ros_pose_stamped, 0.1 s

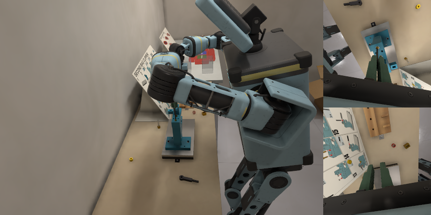R 367 -409 221, 0 0 -100, -100 0 0, 16. L 355 -37 288, -1 -2 -100, 85 -53 0, 5. Base. Camera 216 900 851, 18 -84 -52, -98 -14 -11
right_pose: {position: {x: 0.3667, y: -0.4094, z: 0.2214}, orientation: {x: -0.706, y: 0.708, z: -0.001, w: 0.001}}
right_gripper: {position: 0.0156}
left_pose: {position: {x: 0.3545, y: -0.0371, z: 0.2884}, orientation: {x: 0.875, y: 0.485, z: -0.010, w: 0.005}}
left_gripper: {position: 0.0045}
base: {forward: 0.0000, left: 0.0000, turn_left: 0.000}

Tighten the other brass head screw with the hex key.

right_pose: {position: {x: 0.3665, y: -0.4091, z: 0.2215}, orientation: {x: -0.706, y: 0.708, z: -0.001, w: 0.001}}
left_pose: {position: {x: 0.3550, y: -0.0365, z: 0.2861}, orientation: {x: 0.846, y: 0.534, z: -0.008, w: 0.005}}
left_gripper: {position: 0.0003}
base: {forward: 0.0000, left: 0.0002, turn_left: 0.000}
